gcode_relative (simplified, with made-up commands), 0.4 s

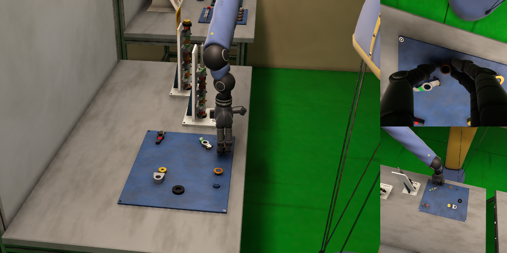R 564 -232 27, 0 0 -100, -8 100 0, 35, tips 0 -29 177, 15 28 178, -15 28 178. Base. Camera 666 1321 1022, 1 -86 -51, -100 -1 0

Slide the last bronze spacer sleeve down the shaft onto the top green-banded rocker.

G91 G1 X0.0 Y0.0 Z0.0 A0.0 B0.0 C0.0 S11.2
M100 (thumb) 0.0 12.4 -0.3
M100 (index) 0.0 -12.8 -0.3
M100 (middle) 0.0 -13.0 -0.2
